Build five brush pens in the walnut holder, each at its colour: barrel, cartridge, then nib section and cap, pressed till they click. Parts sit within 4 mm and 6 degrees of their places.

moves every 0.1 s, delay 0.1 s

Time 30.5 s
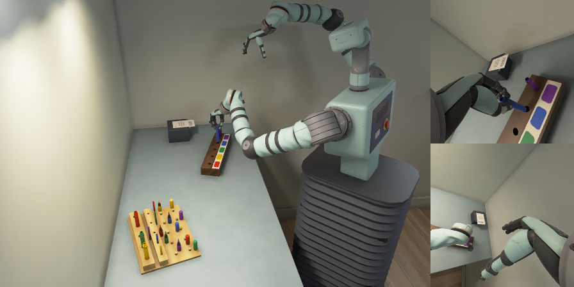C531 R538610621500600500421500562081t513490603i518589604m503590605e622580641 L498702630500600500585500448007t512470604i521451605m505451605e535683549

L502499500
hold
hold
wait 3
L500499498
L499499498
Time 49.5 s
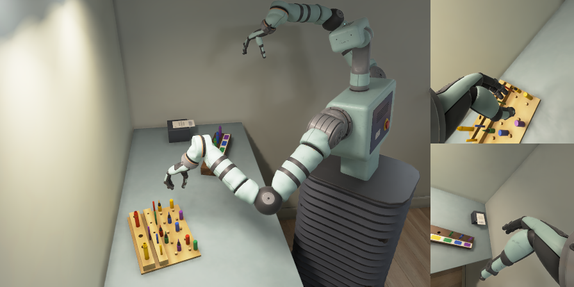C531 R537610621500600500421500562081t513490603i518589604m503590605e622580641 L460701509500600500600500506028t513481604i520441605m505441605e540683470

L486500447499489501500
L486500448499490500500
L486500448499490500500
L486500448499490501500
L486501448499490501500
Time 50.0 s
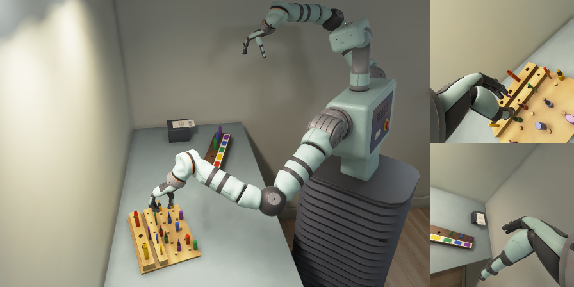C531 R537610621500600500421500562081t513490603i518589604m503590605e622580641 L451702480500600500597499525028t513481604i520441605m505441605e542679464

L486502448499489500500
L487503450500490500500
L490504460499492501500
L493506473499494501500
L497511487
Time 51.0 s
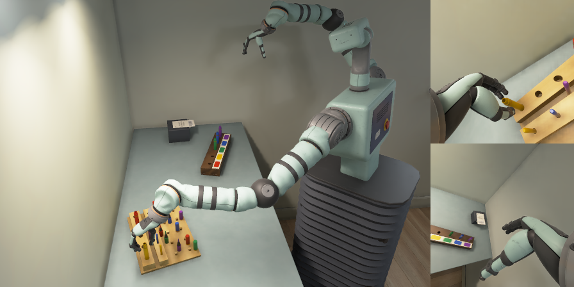C531 R537610621500600500421500562081t513490603i518589604m503590605e622580641 L441711449500600500590500544028t513481604i520441605m505441605e536673466

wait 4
L502498501
hold
hold
Lt500497500i500503500m500503500
Lt500495500i500506500m500505500
Lt500495500i500506500m500505500
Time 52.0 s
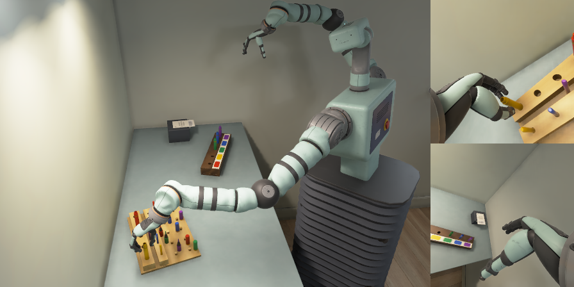C531 R537610621500600500421500562081t513490603i518589604m503590605e622580641 L441712450500600500590500544025t513479604i520443606m505442605e536673466

Lt500495500i500506500m500505500
Lt500496500i500506500m500505500
Lt500496500i500506500m500505500
Lt500496500i500506500m500505500
Lt500495500i500507500m500505500
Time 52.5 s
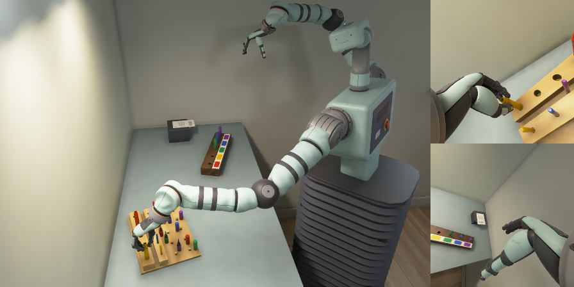C531 R537610621500600500421500562081t513490603i518589604m503590605e622580641 L441712450500600500590500544010t513473605i521451606m505450605e536673466

Lt499500500i499501499m500503500
L502498501t500495498i498504498m500501499
L502497501t501491497i498504498m500502498
L502492500
L502486500t501491498m500503499
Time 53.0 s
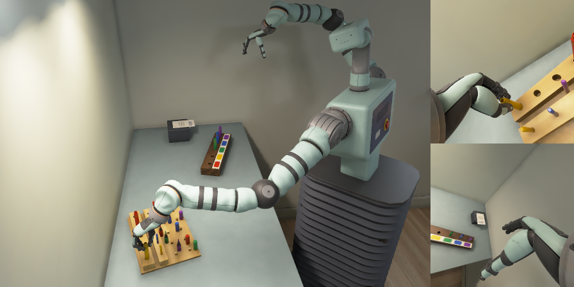C531 R537610621500600500421500562081t513490603i518589604m503590605e622580641 L441712450500600500590500544008t513472605i520453606m505452605e537673466

L502481501i499505498
L502477502t501492498
L503472507500502500500
L506469515500505500500
L510470528500508500500
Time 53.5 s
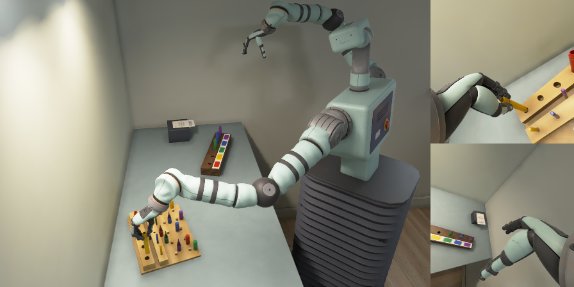C531 R537610621500600500421500562081t513490603i518589604m503590605e622580641 L442702451500600500590500543007t513472605i520453606m505452605e536670464

L514474540500509500500
L516479547500509500500
L517484550501509500500
L517489550501510499500
L517492550500510499500
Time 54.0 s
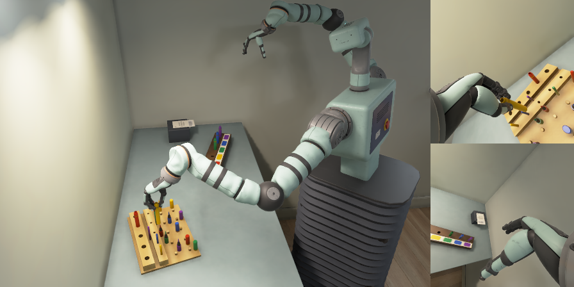C531 R537610621500600500421500562081t513490603i518589604m503590605e622580641 L450689475499600500596501527007t513472605i520453606m505452606e539673462

L517493551501510500500
L517495551501509500500
L517496551501509499500
L517497552501510499500
L517498552501510500500
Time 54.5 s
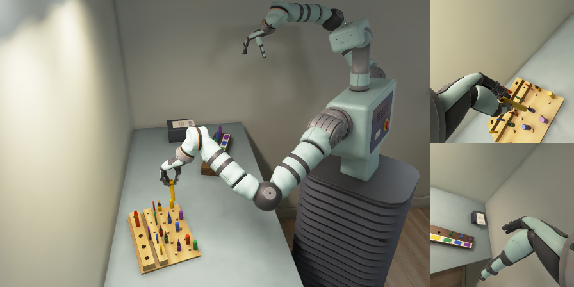C531 R537610621500600500421500562081t513490603i518589604m503590605e622580641 L459687502500600499600500509007t513472605i520453606m505452606e538675465

L517498552501509500500e489505516
L517499552501509499500e488506519
L517501551501510499500e487505521
L516501551501510500500e488505522
L517501551501510500500e487505524
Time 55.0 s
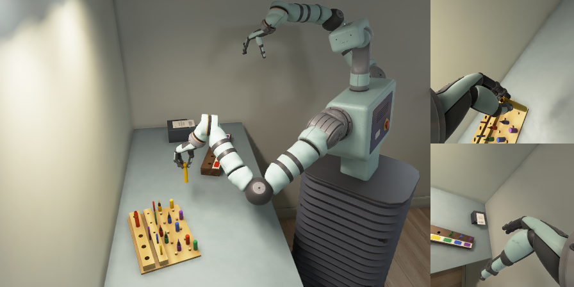C531 R537610621500600500421500562081t513490603i518589604m503590605e622580641 L469688530500600499600500491007t513472605i520453606m505452606e533677474

L517502551500509500500e488506527
L517503551501509500500e488507530
L517503550501509500500e490507531
L517504550501510500500m500504498e491508533
L517504550501510500500e493507535
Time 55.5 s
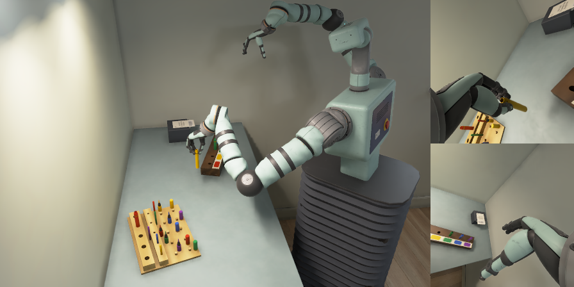C531 R537610621500600500421500562081t513490603i518589604m503590605e622580641 L478690558500600500597500474007t513472605i520453606m505452605e527680489

L517506549500509500500
L517507549500509500500
L517508549501509500500
L516510549501509500500
L515512546501509500500
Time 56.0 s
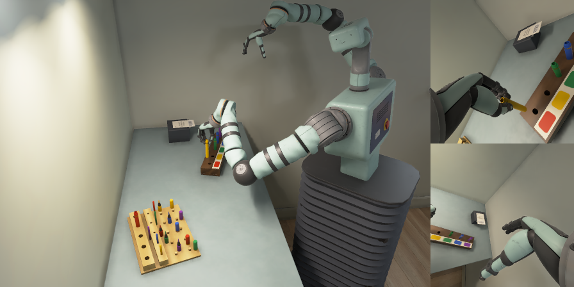C531 R537610621500600500421500562081t513490603i518589604m503590605e622580641 L487695585500600500591500458007t513472605i520453606m506452605e525683508

L512513535501508500500
L509513522501506500500
L505508511
L503503504
hold
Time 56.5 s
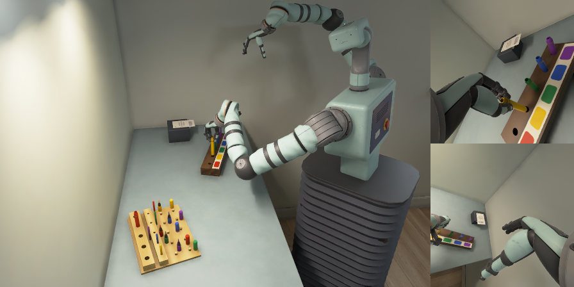C531 R537610621500600500421500562081t513490603i518589604m503590605e622580641 L492702599500600500586500448007t513472605i520453606m506452605e526686519

L501499500
hold
hold
hold
Lt502492498i500504499m499504498
hold
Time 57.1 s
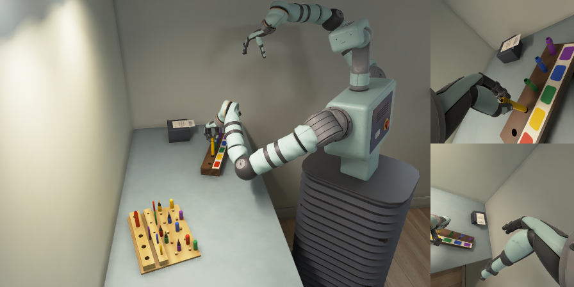C531 R537610621500600500421500562081t513490603i518589604m503590605e622580641 L492702599500600500586500448007t513472605i520453606m506452605e526686519

L501498499
hold
L501499499
hold
hold
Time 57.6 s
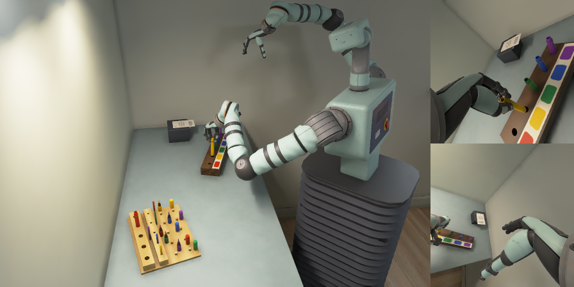C531 R537610621500600500421500562081t513490603i518589604m503590605e622580641 L492702599500600500586500449007t514472605i521453606m505452605e526686519

L501500501
L502502503
L502503502
L501503501t500492498m500503499
L501504500
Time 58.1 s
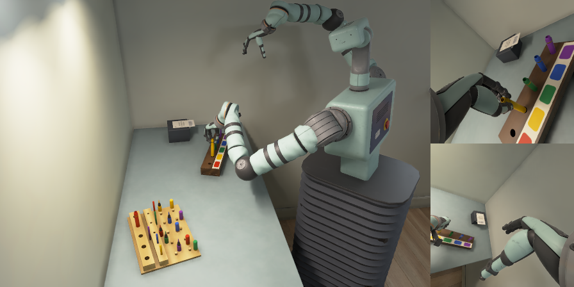C531 R537610621500600500421500562081t513490603i518589604m503590605e622580641 L492704600500600500586500449007t514472605i521453606m505452605e527686519

L502503500
L502501500
hold
hold
hold
L500505499
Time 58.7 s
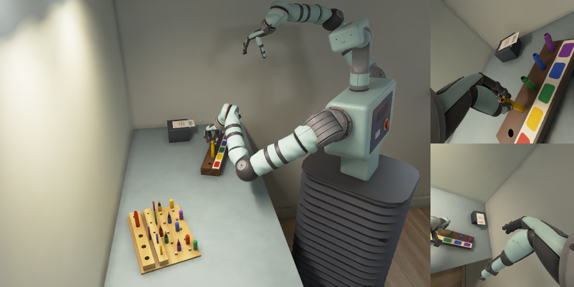C531 R537610621500600500421500562081t513490603i518589604m503590605e622580641 L492706600500600500586500449007t514472605i521453606m505452605e527687519

L500513498
L500513498
L501508499
L501503500
hold
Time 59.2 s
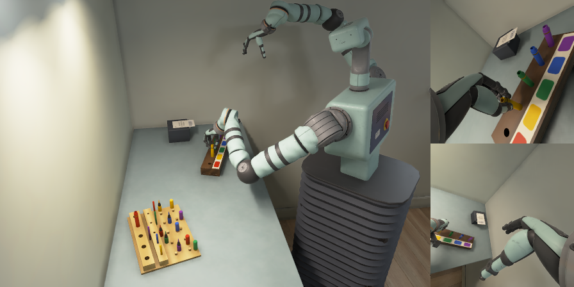C531 R537610621500600500421500562081t513490603i518589604m503590605e622580641 L492711599500600500586500448007t513472605i521453606m505452605e529689517

hold
Lt500494498m500502499
L501497500t500498500i499501500m500501500
Lt500501500i500499500m500499500
L502497500t500501500i500499500m500499500
L502496500t500502500i500498500m500498500
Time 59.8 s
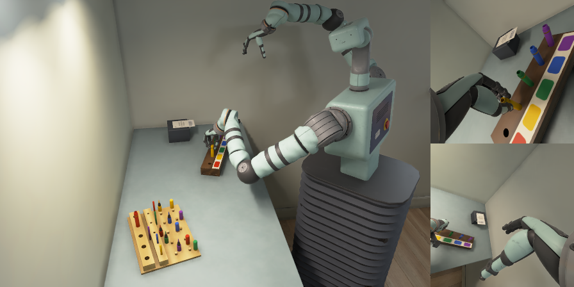C531 R537610621500600500421500562081t513490603i518589604m503590605e622580641 L491711599500600500586500449008t513473605i521452606m505451606e529689517

L501495499t500502500i500497500m500497500
L501487499t500505500i500493500m500494500
L500479498t500507499i499490499m500492499
L494480487499498500500t500505499
L487485474499494500500m500496500
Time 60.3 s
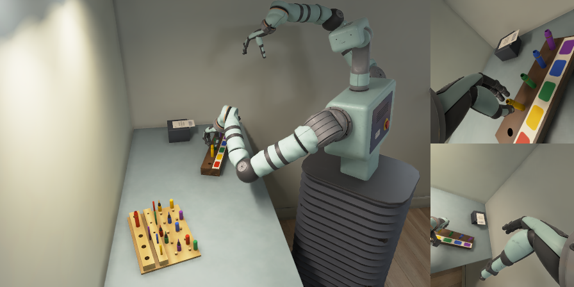C531 R537610621500600500421500562081t513490603i518589604m503590605e622580641 L491706599500600501586500449020t513478605i521445606m505445605e527687518

L482490463500492500500
L478493456500491500500
L476495453500490500500
L476495453500490501500i500501500
L476495454500491501500
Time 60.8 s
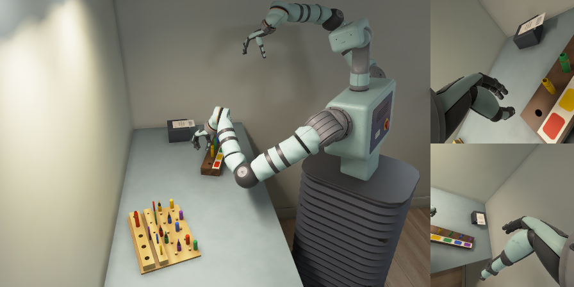C531 R537610621500600500421500562081t513490603i518589604m503590605e622580641 L480702579500600500592500462027t513480604i520441605m505441605e526685504

L476496455499491500500
L477497455499490500500
L477497454499490500500
L476498454500490500500
L476498454500490501500
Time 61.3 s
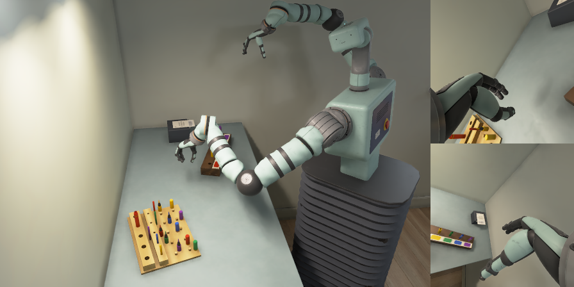C531 R537610621500600500421500562081t513490603i518589604m503590605e622580641 L465701553500600500598500479027t513481604i520442605m505441605e527681489

L477498454499490501500
L477498454499490500500
L477499454499490500500
L477499454500491501500
L476499454500491501500
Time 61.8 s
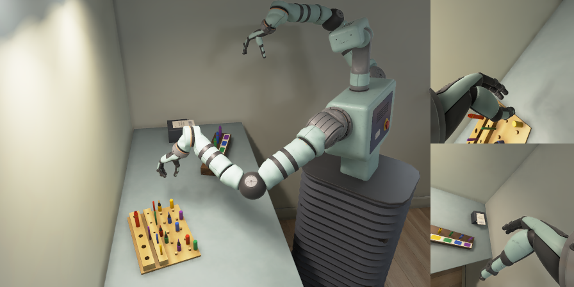C531 R537610621500600500421500562081t513490603i518589604m503590605e622580641 L450701528501600500600499498027t513481604i520442605m505441605e528676480

L476500454499490501500
L477500454499490501500
L477501455499490500500
L476501455499490500500
L478503457499491501500
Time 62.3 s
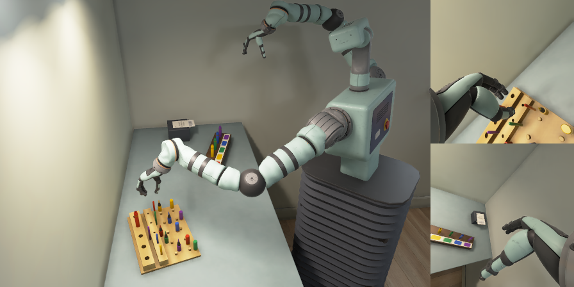C531 R537610621500600500421500562081t513490603i518589604m503590605e622580641 L437702505500600500599500514027t513481604i520442605m505441605e527671478

L483505465499493501500
L488507476500494501500
L495511489
L500515498499499501500
L502513501
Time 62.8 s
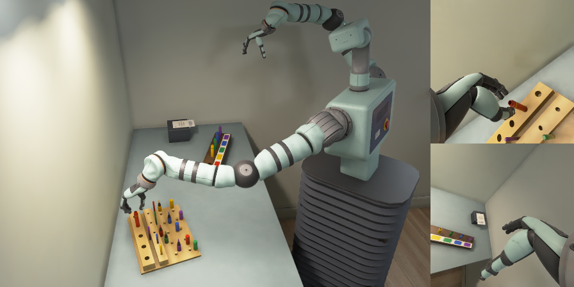C531 R537610621500600500421500562081t513490603i518589604m503590605e622580641 L426707486501600501596499528027t513481604i520442605m505441605e523666483

L502509501
L502504501
hold
hold
hold
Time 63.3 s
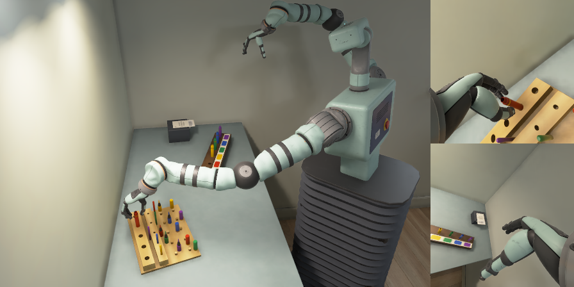C531 R537610621500600500421500562081t513490603i518589604m503590605e622580641 L426712486500600500596500528027t513481604i520442605m505441605e523668484

L502498500
Lt500498500i500503500m500503500
Lt500496500i500505500m500505500
Li500505500m500505500
Lt500496500i500505500m500505500
Lt500497500i500505500m500505500
Lt500497500i500505500m500505500
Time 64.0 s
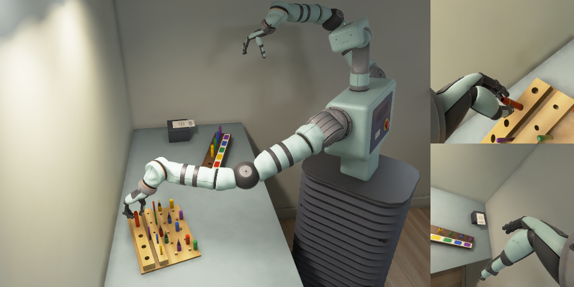C531 R537610621500600500421500562081t513490603i518589604m503590605e622580641 L426712486500600500596500528016t513476604i520448605m505447605e523668484

Lt500497500i500505500m500505500
Lt499497500i500506500m500505500
Lt499501500i500506500m500505500
Lt500499499i499502499m500501499
Lt501493498i499502498m500502498
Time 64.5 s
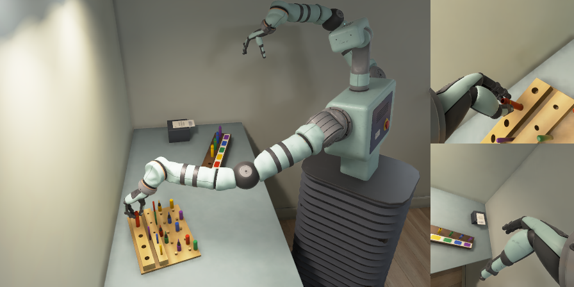C531 R537610621500600500421500562081t513490603i518589604m503590605e622580641 L426712486500600500596500528009t513476605i521454606m505454606e523668484

Lt501491498
L502497501
L502492501i499503499
L502486500m500503499
L502481500
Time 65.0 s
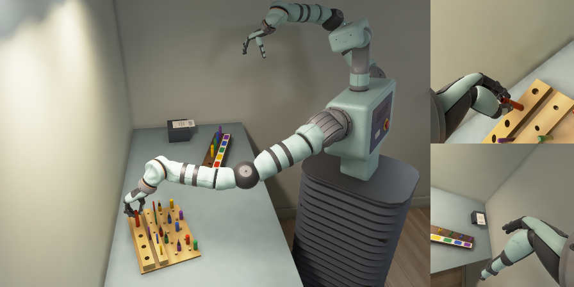C531 R537610621500600500421500562081t513490603i518589604m503590605e622580641 L426711487500600500596500528008t513473604i521453605m505453605e523668484

L503477501500501500500
L506471506500503500500
L510467513500505500500
L517468525500507500500
L524473537500509500500
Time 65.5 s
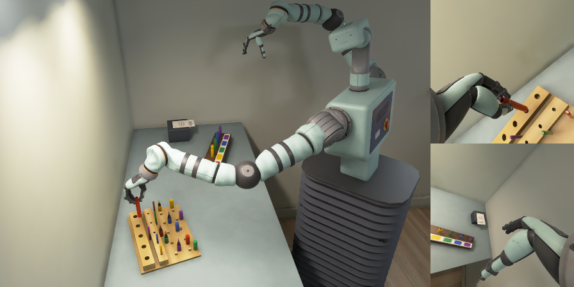C531 R537610621500600500421500562081t513490603i518589604m503590605e622580641 L429697491500600500597500523008t513473604i520453605m505453605e523665480

L527480543500509500500
L529486546500509499500
L530492547501510499500
L530495547501510499500
L530498547501509499500
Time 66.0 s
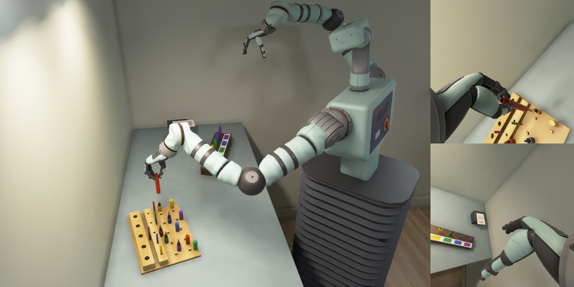C531 R537610621500600500421500562081t513490603i518589604m503590605e622580641 L444689514499600499600501506008t513473604i520453605m505453605e527669477

L530499548501509500500
L530501548501510500500
L529502548500510499500
L529504548500509499500
L530505548501509499500
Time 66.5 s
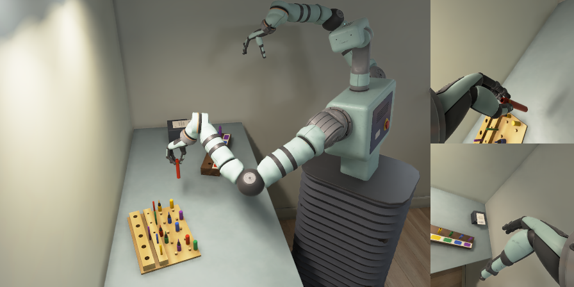C531 R537610621500600500421500562081t513490603i518589604m503590605e622580641 L460690539499600499599501488008t513473604i520453605m505453605e527674481

L530506547501510499500
L529506546501510500500
L529507546501509500500
L529508546500509500500
L529510546500509500500
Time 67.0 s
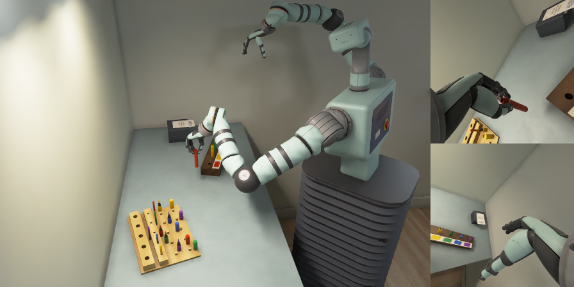C531 R537610621500600500421500562081t513490603i518589604m503590605e622580641 L477695565499600500596501471008t513473604i520453605m505453605e525679492

L528512543501509499500
L522511534501508499500
L515510523500506500500
L509506512
L505501505
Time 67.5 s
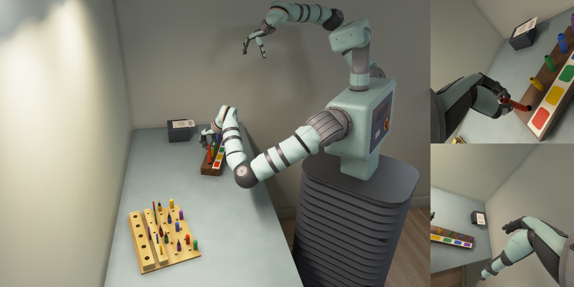C531 R537610621500600500421500562081t513490603i518589604m503590605e622580641 L488702583500600499591500458008t513473604i520453605m505453605e525684505

L502499502501500500500
L502499501
hold
hold
hold
L499501499
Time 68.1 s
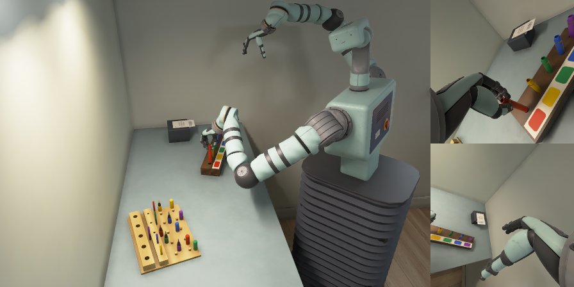C531 R537610621500600500421500562081t513490603i518589604m503590605e622580641 L489702584500600500591500458008t513473604i520453605m505453605e526685505

L498503499
L499504499
L501504500
L502504500
L502503500
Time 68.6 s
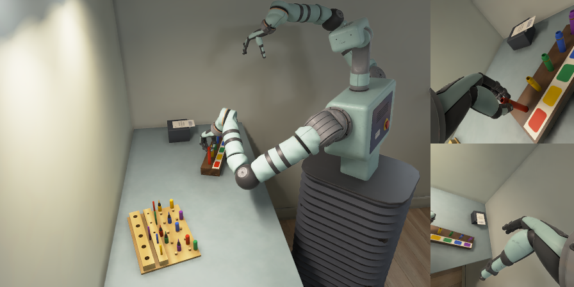C531 R537610621500600500421500562081t513490603i518589604m503590605e622580641 L488705583500600500591500458008t513473604i520453605m505453605e526686505

hold
L501499500
hold
hold
L502505501
L503512502
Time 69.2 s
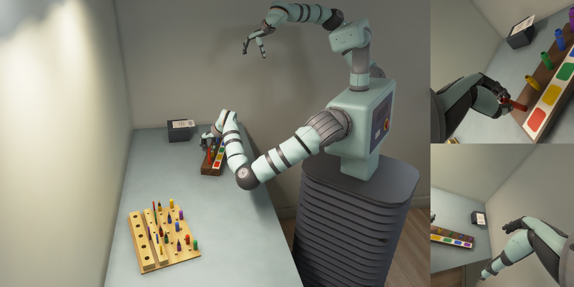C531 R537610621500600500421500562081t513490603i518589604m503590605e622580641 L488706583500600500591500458008t513473604i520453605m505453605e527686505

L502512502
L501508500
L501504500
hold
L502498500
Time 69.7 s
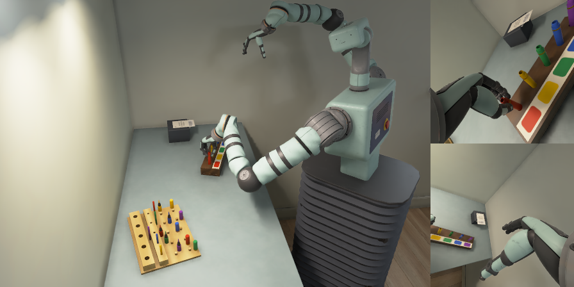C531 R537610621500600500421500562081t513490603i518589604m503590605e622580641 L488712584500600500591500458008t513473604i520453605m505453605e528688504

hold
Lt500496499i500502500
L501498500t500499500i500501500m500501500
L501497500t500501500i500499500m500499500
Lt500501500m500498500
